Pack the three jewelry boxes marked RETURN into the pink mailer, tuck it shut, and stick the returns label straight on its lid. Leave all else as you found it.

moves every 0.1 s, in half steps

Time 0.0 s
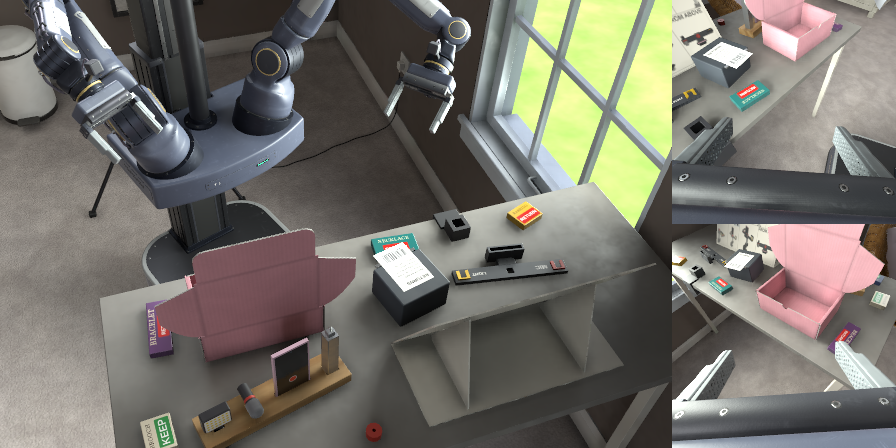C545 R402722526567559455447496415110e334692626 L543743573454556431418503557110e510674649

hold
R500496500 L500494500
R500484500e500486500 L500484500e500486500
R497470501e500470500 L497470501e500470500
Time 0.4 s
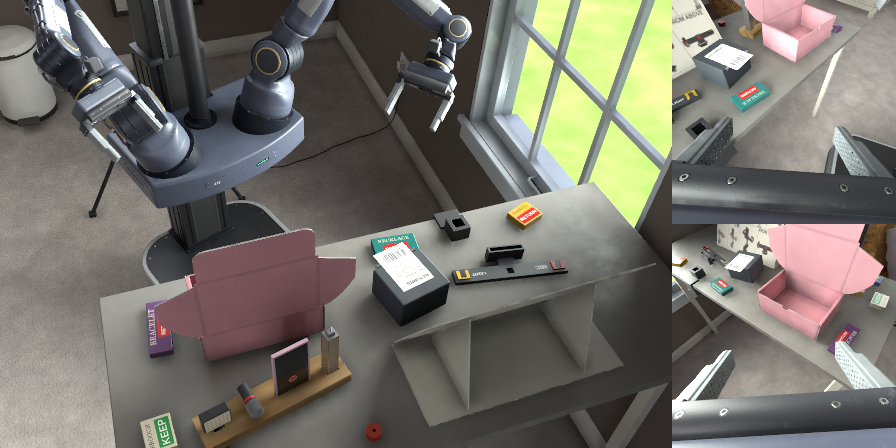C545 R402721526567559455447496415110e334691626 L543741573454556431418503557110e510673649

R497458501e500458500 L497458501e500458500
R497450501e502456501 L499450502e497456501
R500448500e502456501 L500448500e497456501
R500454500e500458500 L500454500e499458502
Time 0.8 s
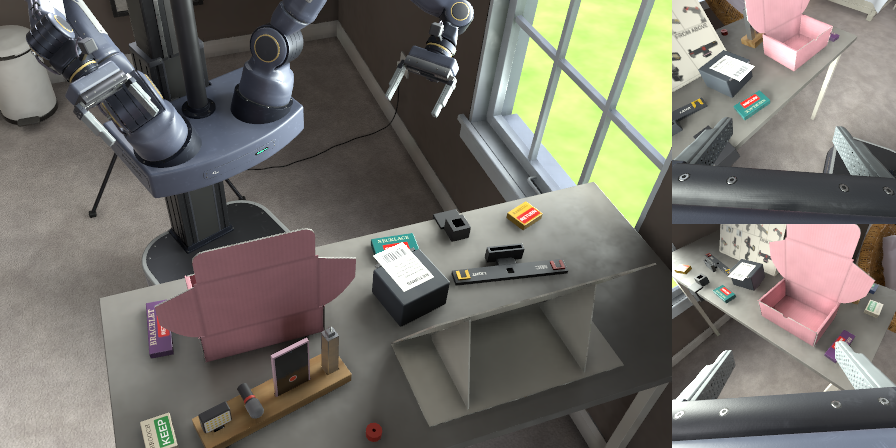C545 R402709526567559455447496415110e335682626 L543730573454556431418503557110e510664650

R500460500e500458500 L498458499e500458500
R497460501e500460500 L499460502e500458500
R497460501e500460500 L497458501e500458500
R499456502e500458500 L497456501e500458500
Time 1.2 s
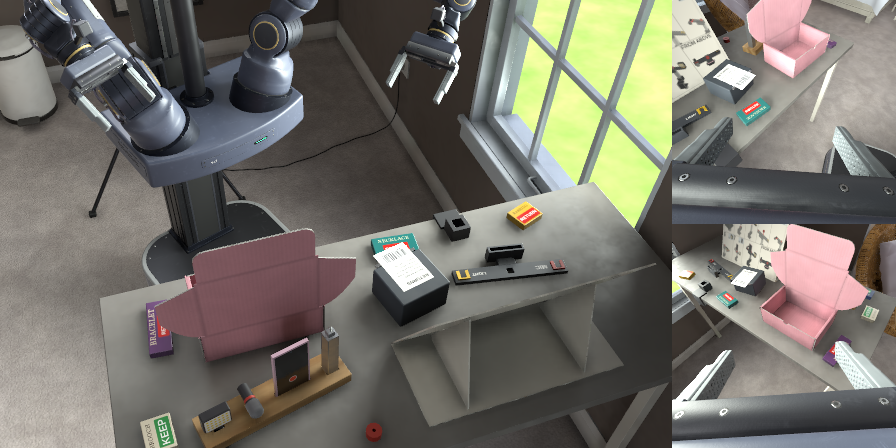C545 R402700526567559455447496415110e335673626 L543721573454556431418503557110e510655650

R500456500e500458500 L498456499e500458500
R500458500e500458500 L500458500e500458500
R498460499e500458500 L500460500e500458500
R497462501e498458499 L499462502e503458499
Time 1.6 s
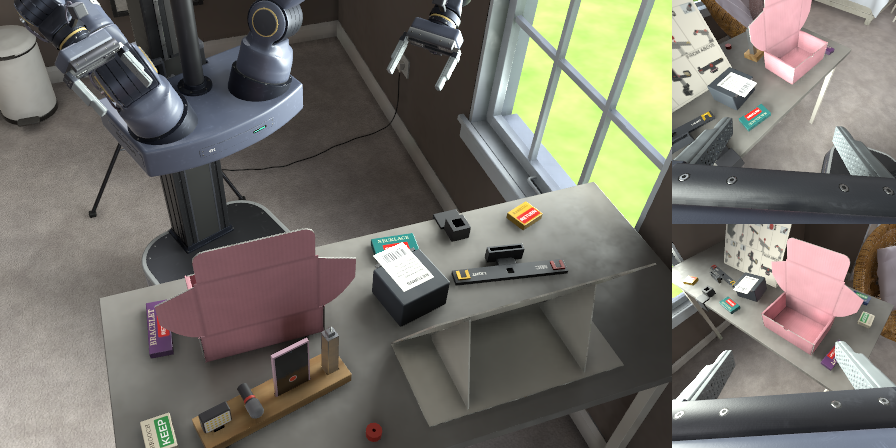C545 R402693526567559455447496415110e335664626 L543713573454556431418503557110e510646650

R497470501e497460501 L497468501e505460498
R499484502e497474501 L498482499e504474497
hold
hold
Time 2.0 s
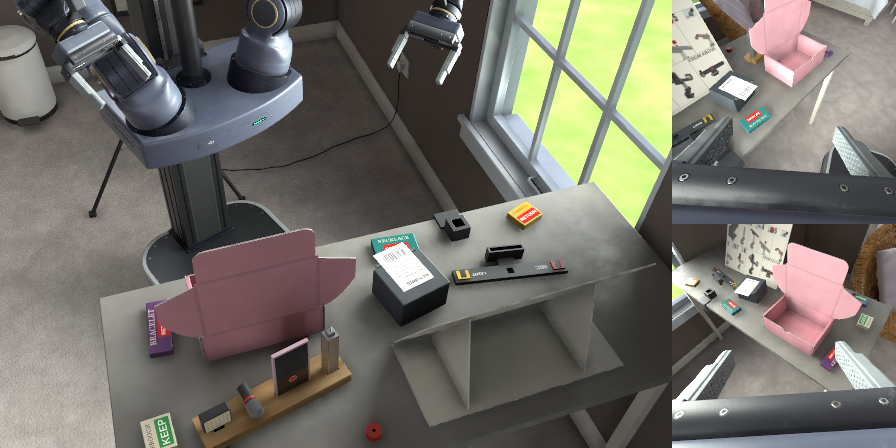C545 R402689527567559455447496415110e334658626 L543709573454556431418503557110e511640649

hold
L499496502
hold
R500498500
R502496496
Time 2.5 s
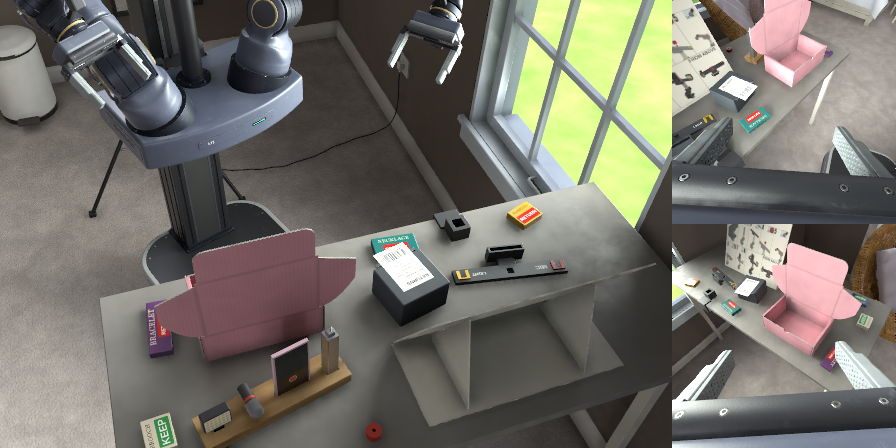C545 R402689527567559455447496415110e334658626 L543709573454556431418503557110e510640649

R506494494497496501500
R511492492494494503500e502488488
R516492488493492505500e505482482
R521490487491490504500e506478476
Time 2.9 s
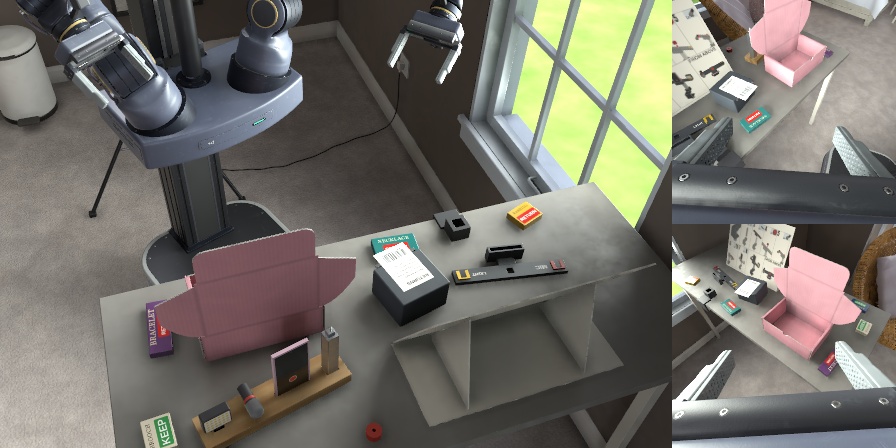C545 R404687525567559455450492414110e335656623 L543709573454556431418503557110e510640649

R526488482490486506500e506474469
R532484479488484505500e509470464
R539484476485482506500e510468457
R546484475484480507500e513466452
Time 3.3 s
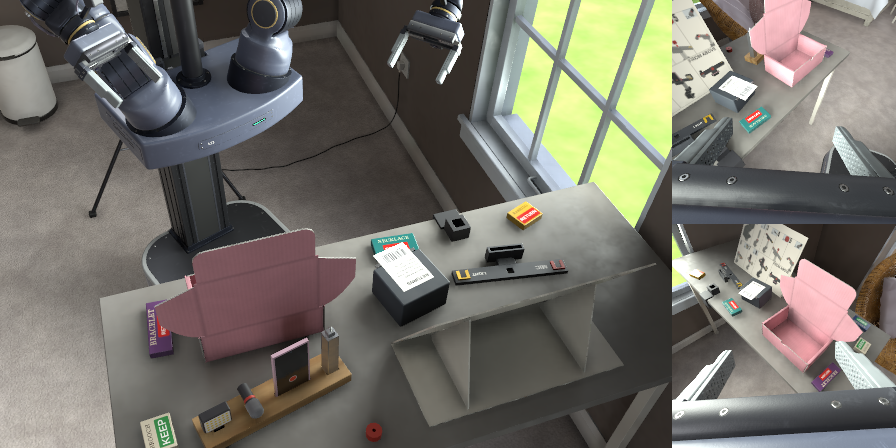C545 R411684520570558458461482410110e337649615 L543709573454556431418503557110e510640649

R554484473483480506500e516464445
R562486470480478507500e519462440
R567488469480474507500e523460433
R573490472481474506500e526464428
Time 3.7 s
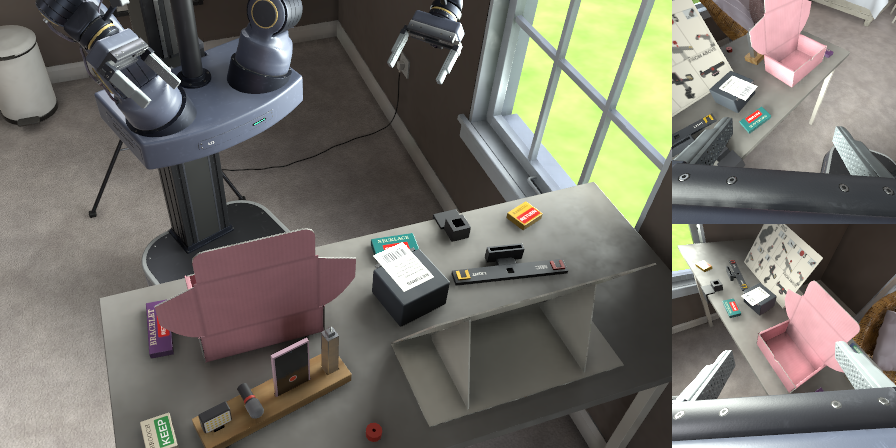C545 R424682514573557462478468408110e341641603 L543709573454556431418503557110e510640649

R582492472479472505500e531466423
R588496473477472504500e537468420
R594500474476472503500e542472416
R602504476476470503500e547476410
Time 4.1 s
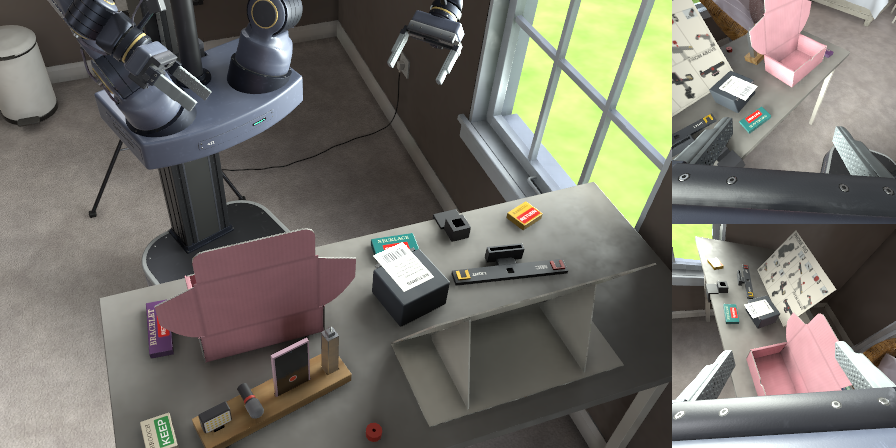C545 R443681508578554469498453412110e349634585 L543709573454556431418503557110e510640649

R606508478477472501500e553482408
R611512481478474499500
R613516485479476497500
R613522489480476496500
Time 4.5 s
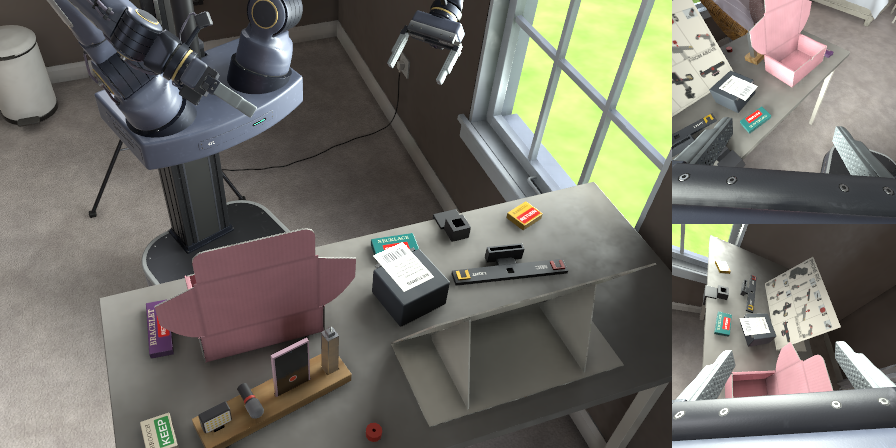C545 R467684503583551477515439422110e361631566 L543709573454556431418503557110e510640649

R617528491481478494500
R618534494482482495500e574518406
R613540498484486496500e572528410
R609548501487488495500e576536412
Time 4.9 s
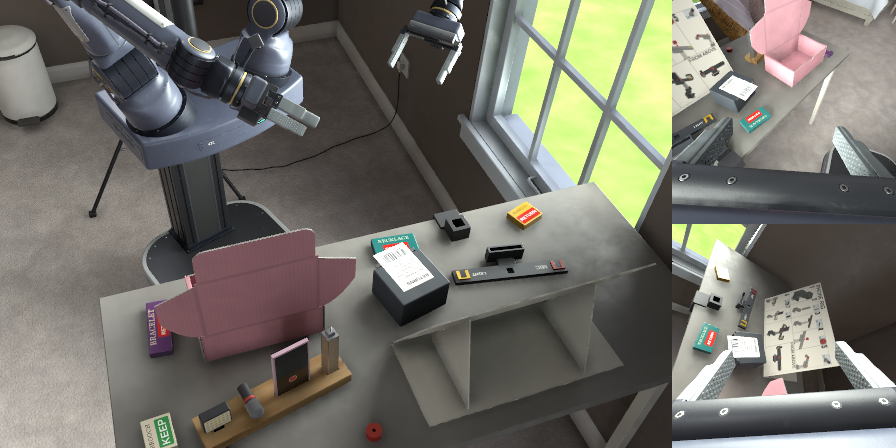C545 R492692502587546483524429433110e377635546 L543709573454556431418503557110e510640649

R603552504491490495500e577542419
R597556503495494497500e575550425
R593562501496500498500e574560427
R586566497501506498500
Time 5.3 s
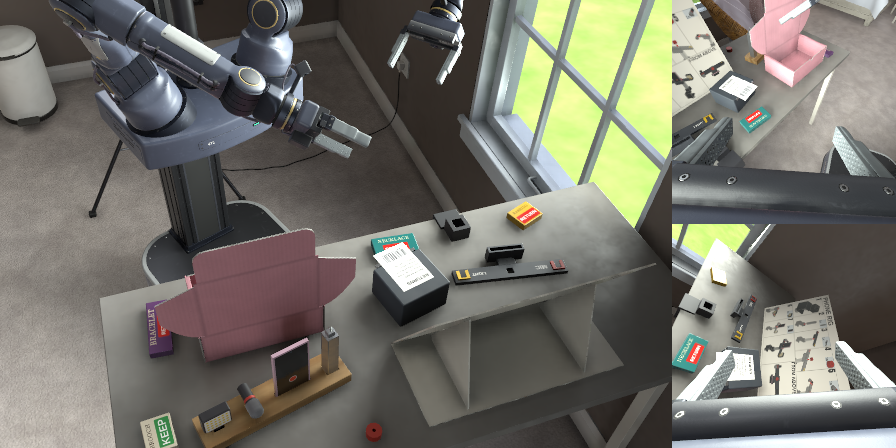C545 R514705502589543485526426438110e394645530 L543709573454556431418503557110e510640649

R573568492506512501500e566570438
R562574486511516504500e564574446
R555580487517518507500e559580450
R542586486522522510500e550584455
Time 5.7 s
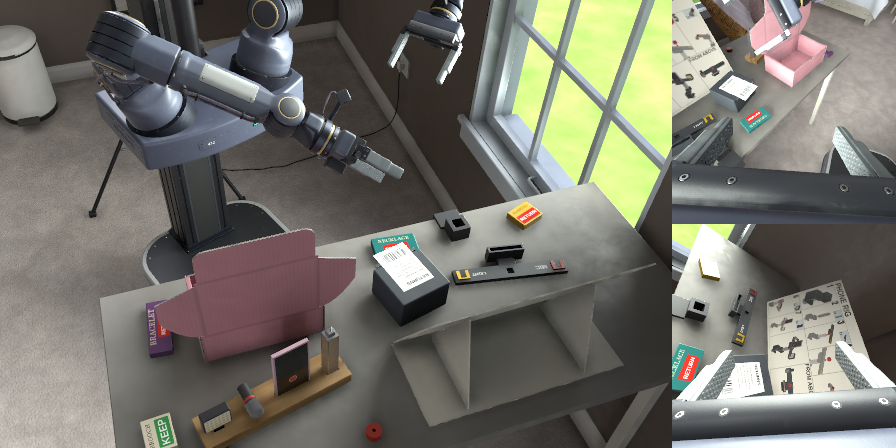C545 R529721500586547480521432430110e407661518 L543709573454556431418503557110e510640650

R530590491526522514500e545584461
R519594499527520517500e541582468
R511598509528516520500e538582473
R505598516530514521500e532580479
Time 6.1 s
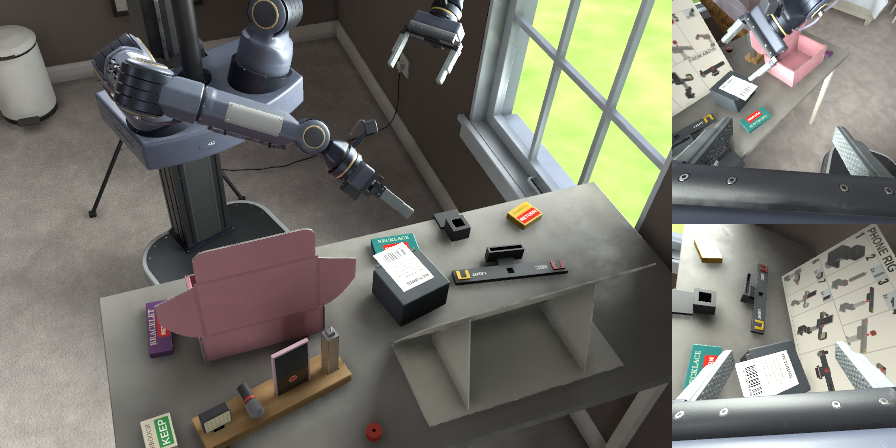C545 R534741500576562479518449416110e416678511 L543709573454556431418503557110e510640650

R499594522531510522500e529576484
R495584529531508519500e526574487
R492578535531506519500e521568491
R489572537529504518500e519562494
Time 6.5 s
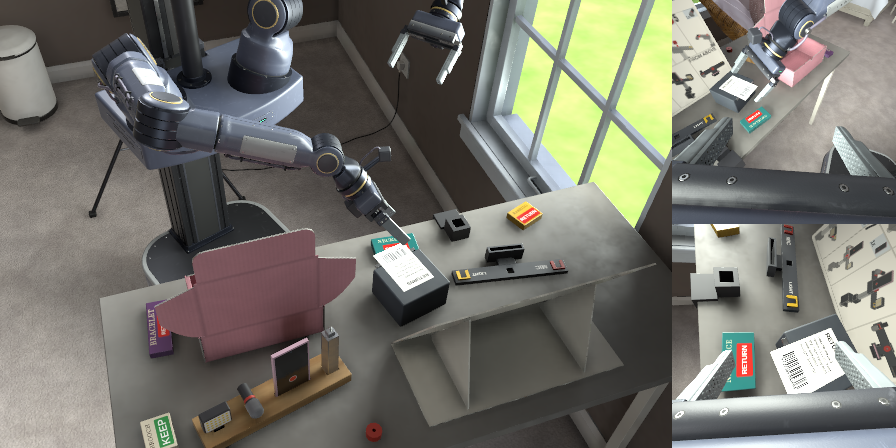C545 R534758505565575488518470406110e421693508 L543709573454556431418503557110e510640650

R490560535525500516500e517554498
R490550535522500514500e512548500
R491540534519500511500
R491532529518500510500
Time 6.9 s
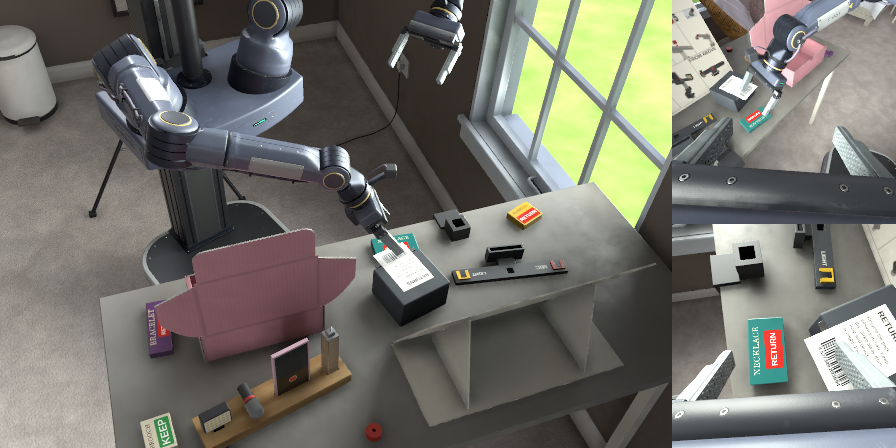C545 R532771512556583503519491402110e424703508 L543709573454556431418503557110e510640650

R491528525514498508500
R489536528514498508500
R489538528514498508500
R491538525
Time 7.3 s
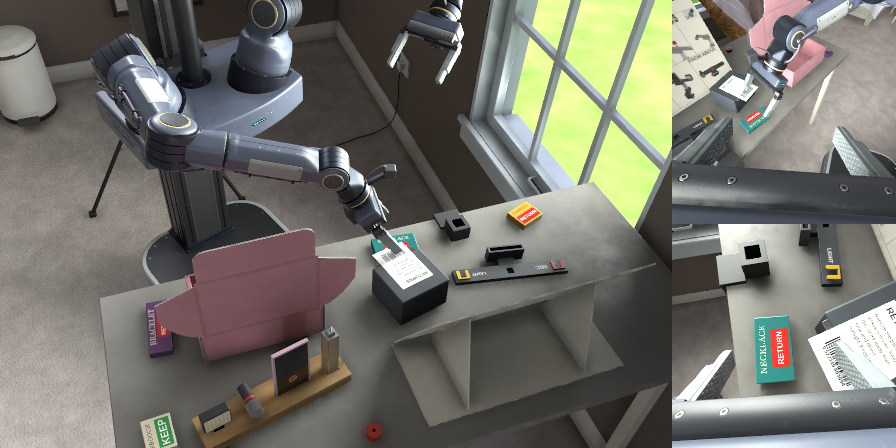C545 R532771514555583505519493402110e424703508 L543709573454556431418503557110e510640649

hold
hold
R493544526518496512472
R489552533522496514500
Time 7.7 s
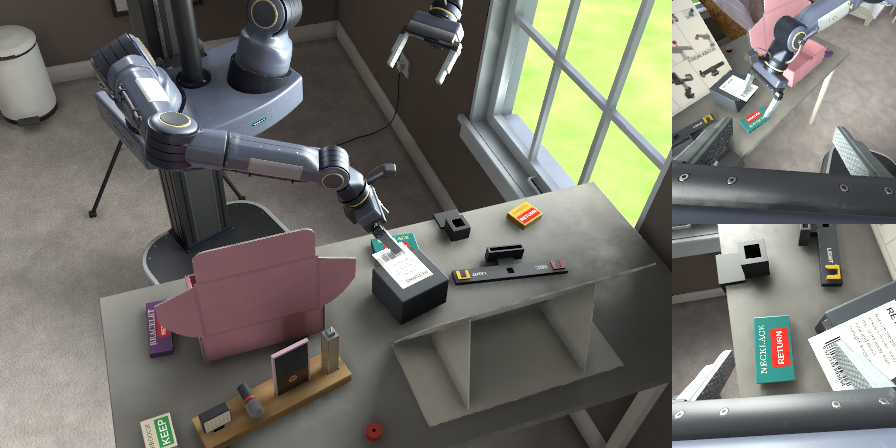C545 R532772514555583505519493402110e424703508 L543709573454556431418503557110e510640649

R489562537526496514500
R491566541528494515500
R499564536
hold
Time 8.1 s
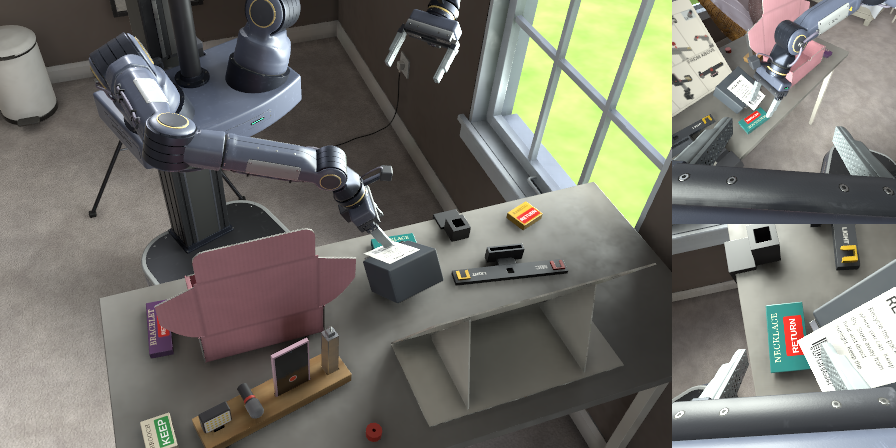C545 R527775519550586509518500402079e424705508 L542709573454556431418503557110e510640649

hold
hold
R507510492507496499500
hold
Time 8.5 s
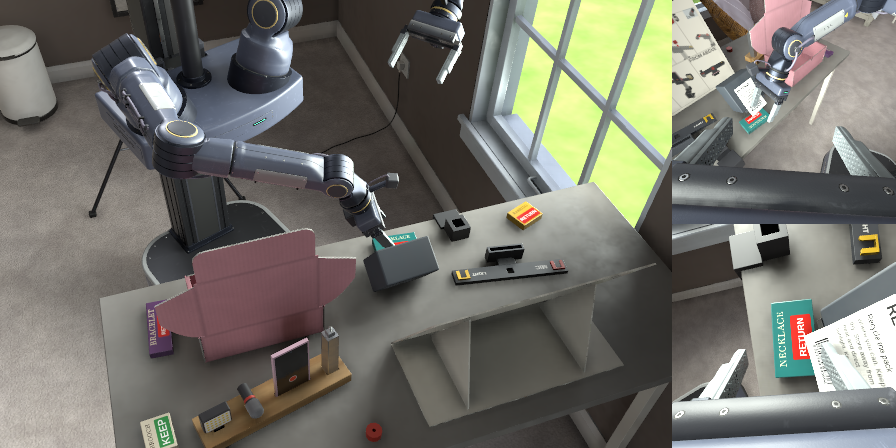C545 R530779521548586515520506402080e426709509 L543709573454556431418503557110e510640650

hold
hold
hold
R502510492
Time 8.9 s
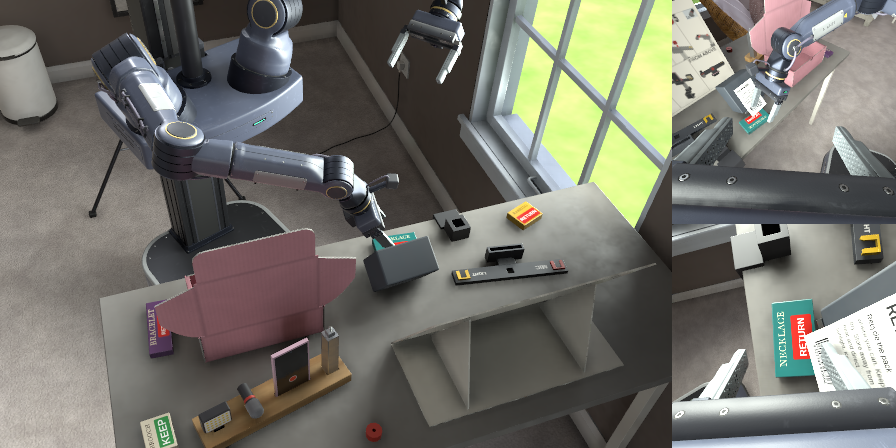C545 R530779520548586516521507402080e426710509 L543709573454556431418503557110e510640649

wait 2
R501506489
R501500485
R504492480
R506484473
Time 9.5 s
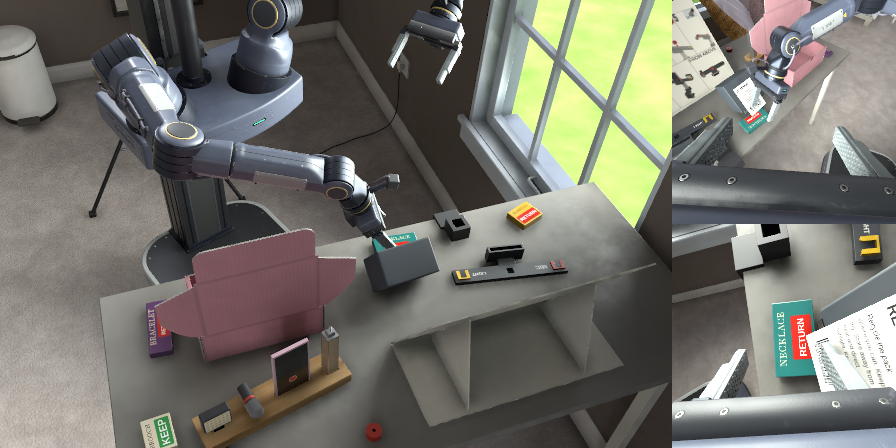C545 R530779520548586517521508403079e426710509 L543709573454556431418503557110e510640649

R508480468
R510482465
R510490465
R508496468
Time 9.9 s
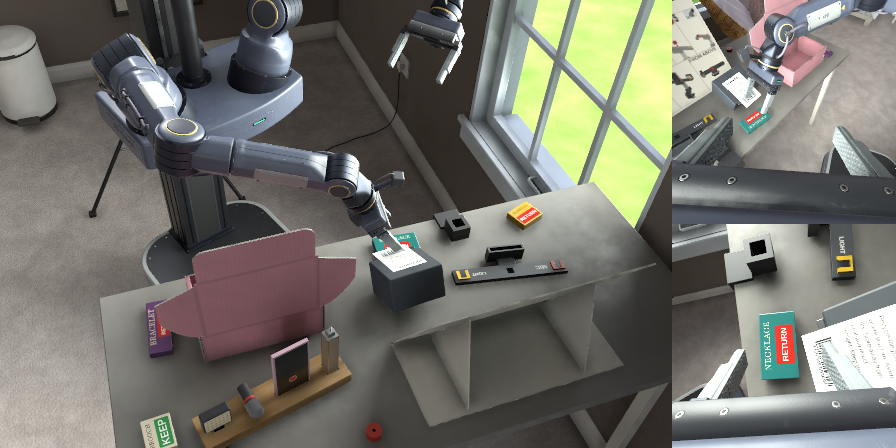C545 R533772513549586515521505402082e427708509 L543709573454556431418503557110e510640649

R506502473
R502506480
R500508488
R497510494
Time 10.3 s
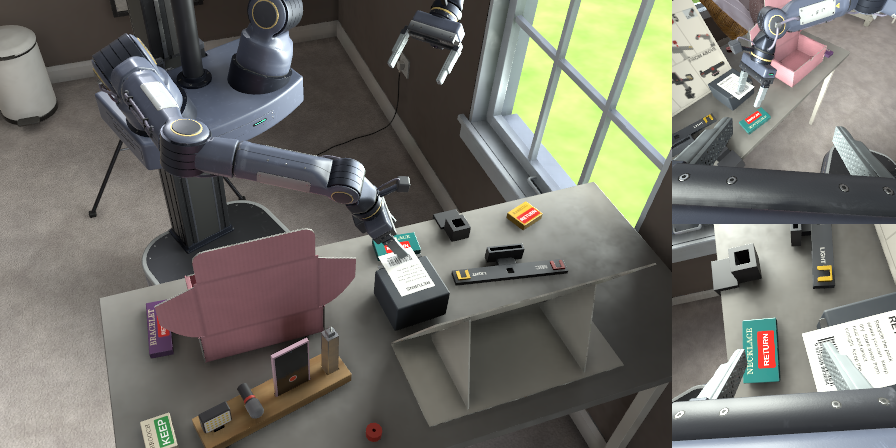C545 R535770507550585515521505402082e429709510 L543709573454556431418503557110e510640649

R498504492
R498496495
R496482500
R493464512
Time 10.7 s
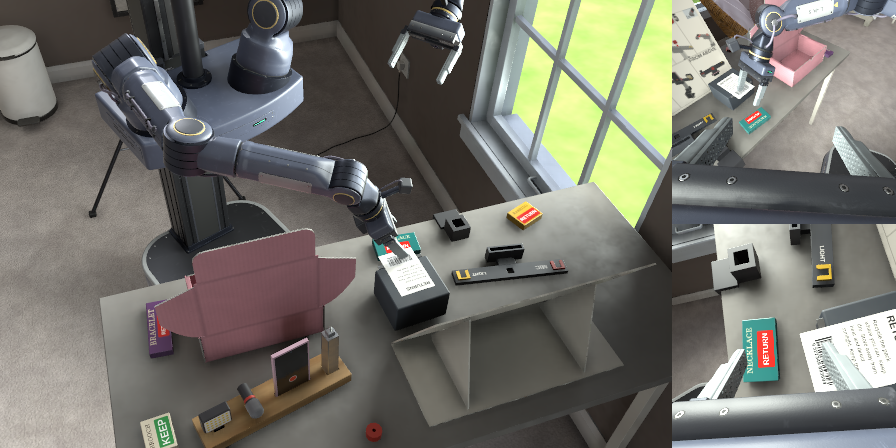C545 R535769507548586517521507403082e430709511 L544709573454556431418503557110e510640650

R487460527
R486468538
R487482532
hold
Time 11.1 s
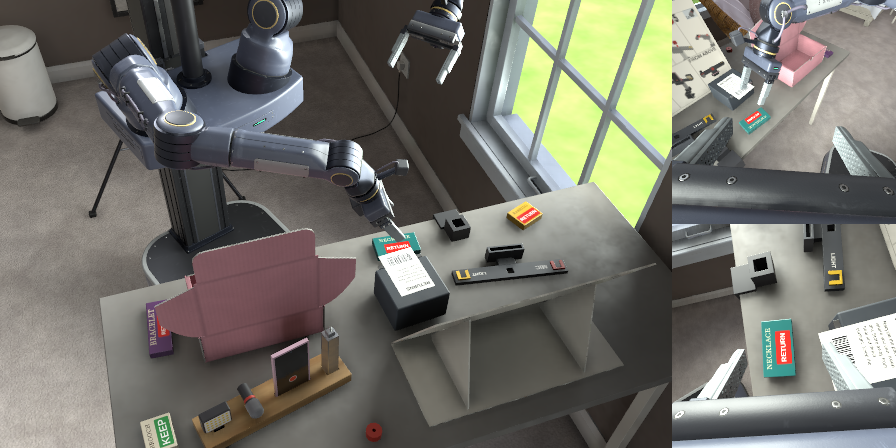C545 R533762513548586517521507402082e427703510 L543709573454556431418503557110e510640650

R496498503
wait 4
R497498501
hold
R497496501
hold
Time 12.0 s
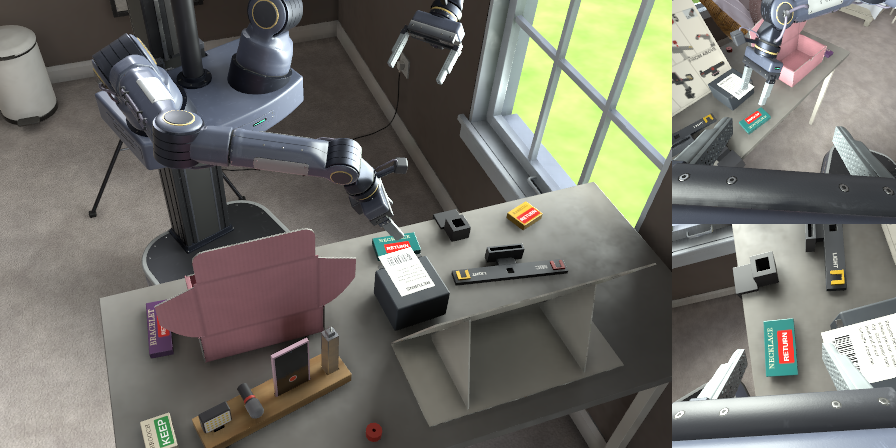C545 R533762513548586517521507402082e426703509 L543709573454556431418503557110e510640650

hold
R491488511497500501500
R487486520494500503500
R485526524491500504500
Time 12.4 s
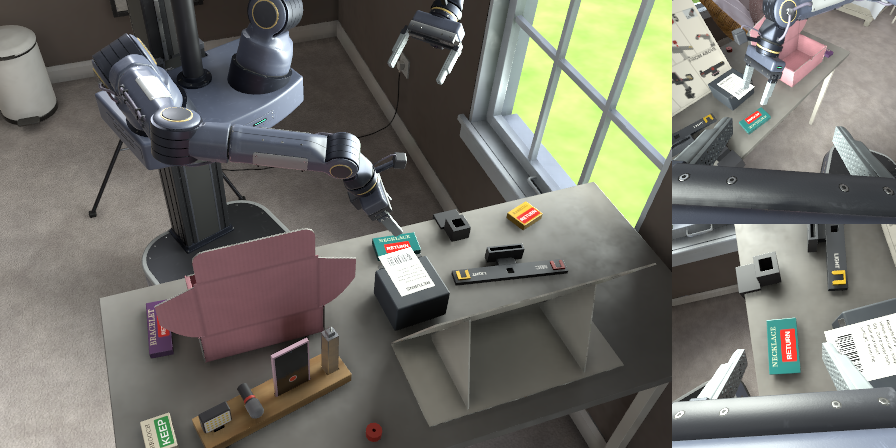C545 R532761515548586516521506402082e426700509 L543709573454556431418503557110e510640650

R488572521490500506500
R490580515493500505500
R492558510494500503500
R494528503
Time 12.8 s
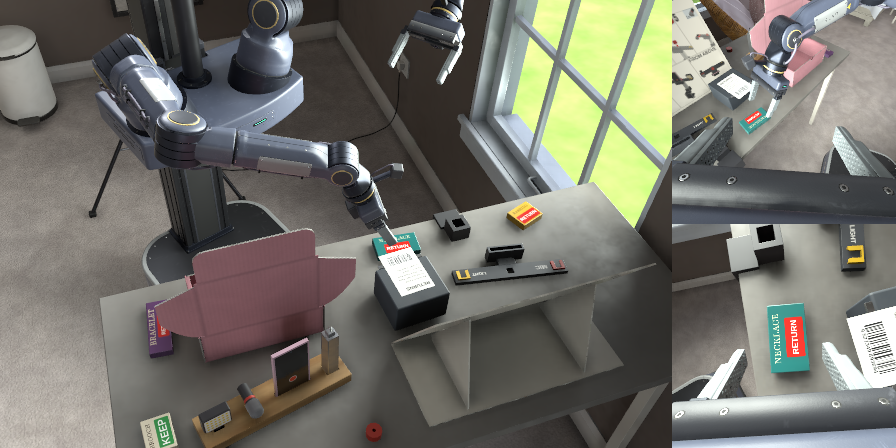C545 R530773518545589510521501402082e427704510 L544709573454556431418503557110e510640650

R496508503
hold
hold
R504512500
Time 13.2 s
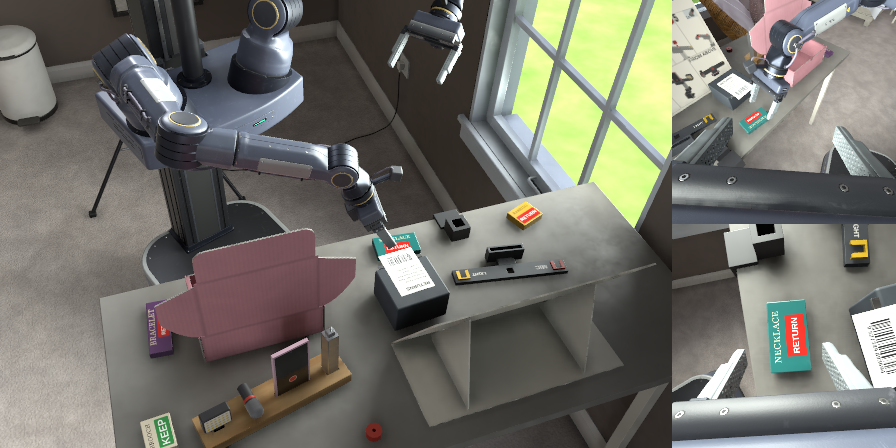C545 R530776519544589509521500402082e427704510 L543709573454556431418503557110e510640650

R512528502
R519546506
R524552506501500498500
R522546505
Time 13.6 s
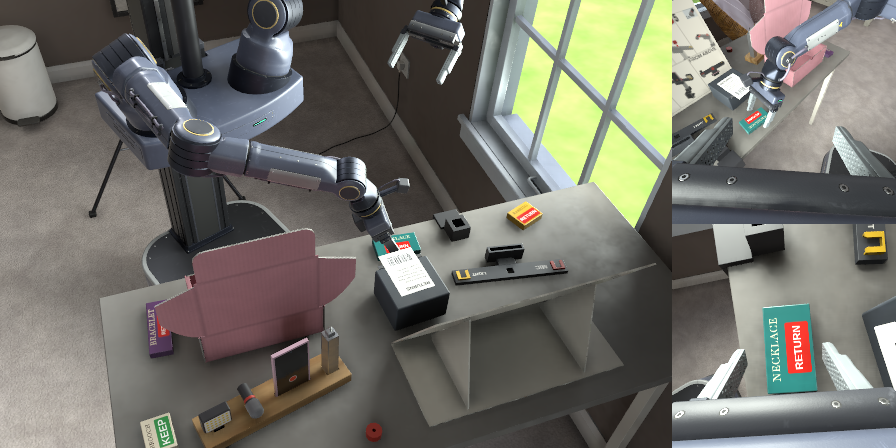C545 R535786520544589510521500402082e432711513 L543709573454556431418503557110e510640650

R516532504
R508516502
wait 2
R497498501500500500468
hold
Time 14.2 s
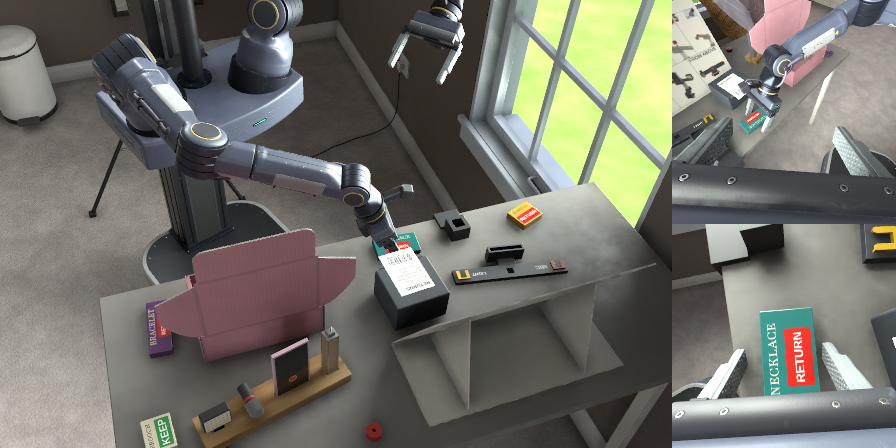C545 R536789520544589510521500402082e435714515 L543709573454556431418503557110e510640650

hold
hold
hold
hold
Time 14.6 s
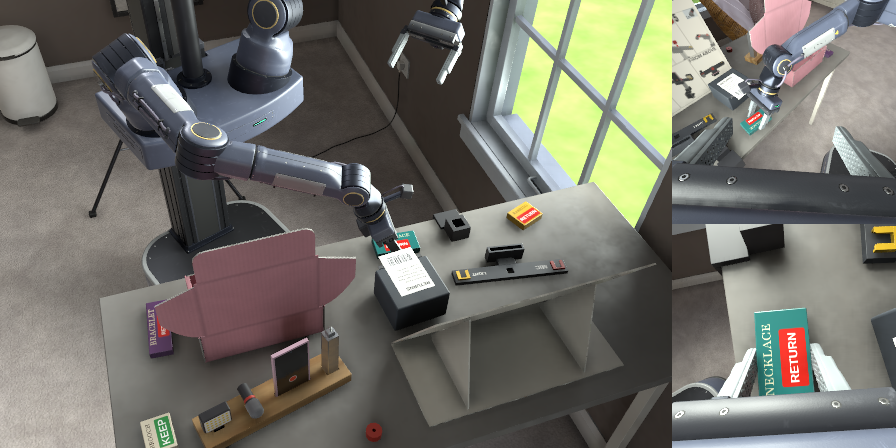C545 R536789520544589510521500402055e435714515 L543709573454556431418503557110e510640650

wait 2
R497494501500500500493
R497476501500500500504
R496454498
R489426494500504500500
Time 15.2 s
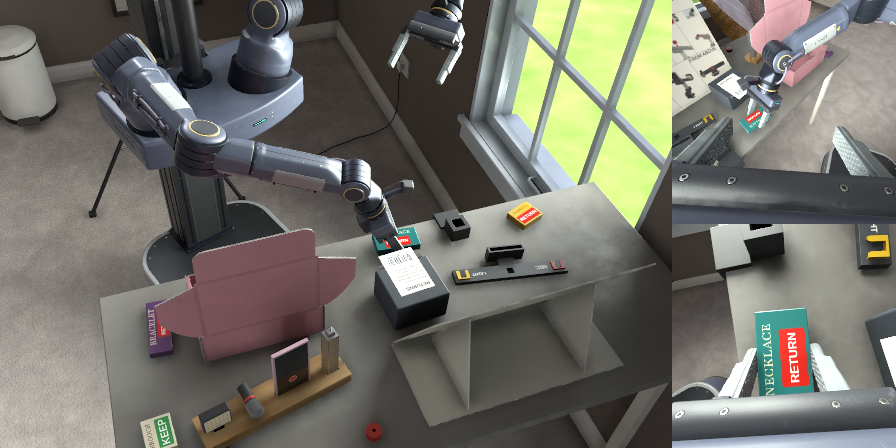C545 R536785520544589510521500402054e434712514 L543709573454556431418503557110e510640650

R480406487500512500500
R462414470500522500500
R444434456500532500500
R436454446500538500500
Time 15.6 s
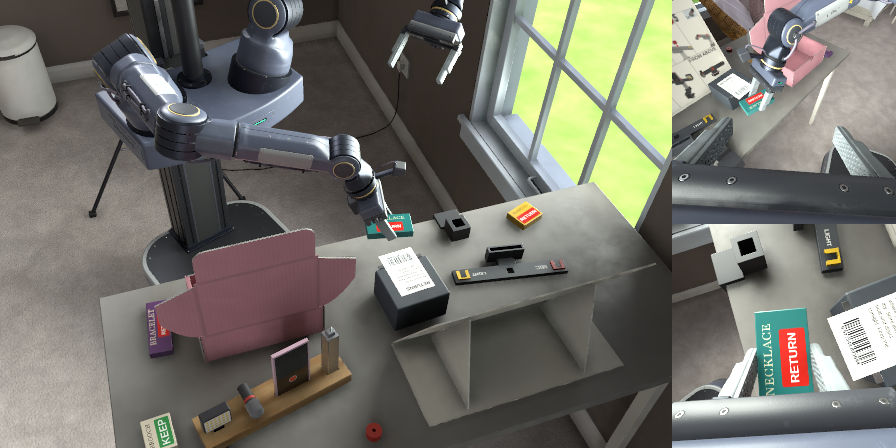C545 R531769515545589504509500400054e426698510 L543709573454556431418503557110e510640650

R433464447500540500500
R434472450500540500500
R430474448500540500500
R427480451500540500500
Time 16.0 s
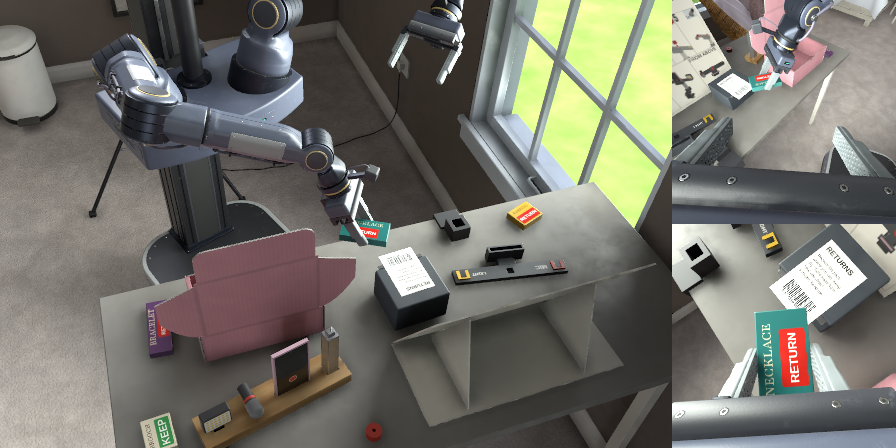C545 R517762504545589491480500402054e414686507 L543709573454556431418503557110e510640650

R425486454500538500500
R423490453502540501500
R420494454502540501500e453470499
R421498457500540500500e456472501
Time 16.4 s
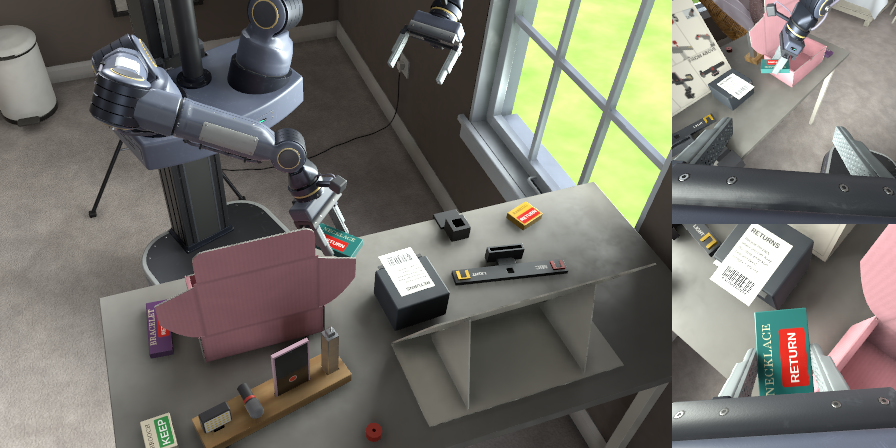C545 R502760494540589479453501412054e404678507 L543709573454556431418503557110e510640650

R419498456500540500500e460472503
R422498459500538500500e462472507
R418498457499540502500e464474508
R420498458499538502500
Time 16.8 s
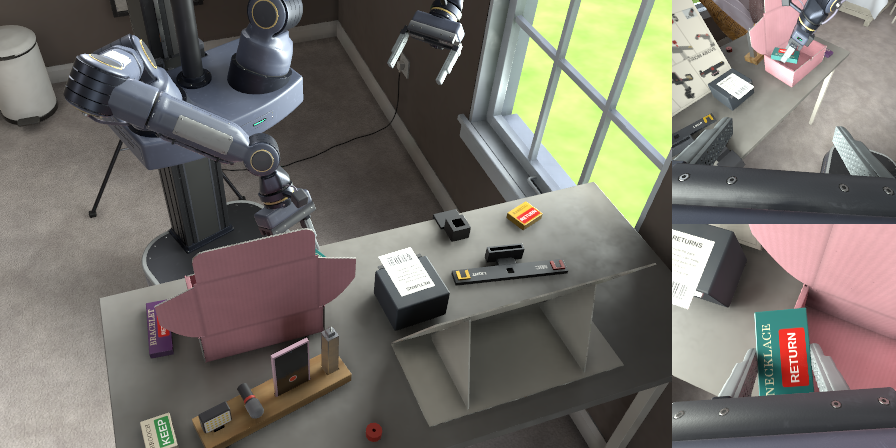C545 R483760483531589467427500432054e395671508 L543709573454556431418503557110e510640649

R418498457500538500500
R418500457500540500500
R420500458500538500500
R421502449500536500500
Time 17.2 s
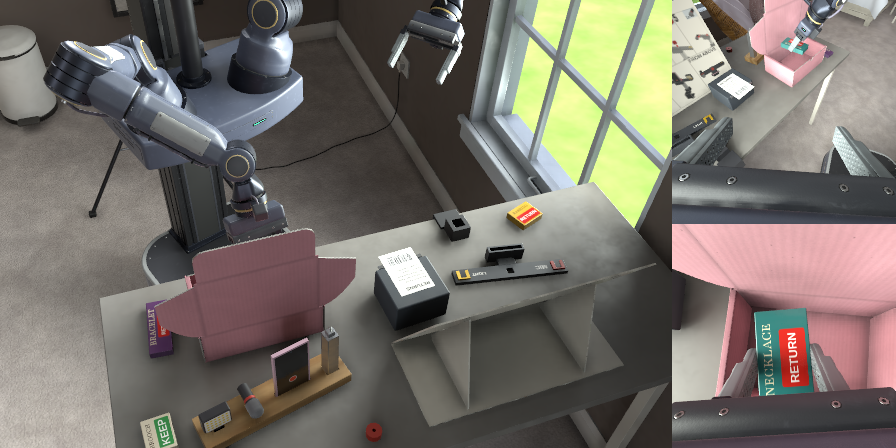C545 R466760474521589459410501455054e388667510 L543709573454556431418503557110e510640649

R422506443500532500500
R441510445499520502500
R467512457
R486508476
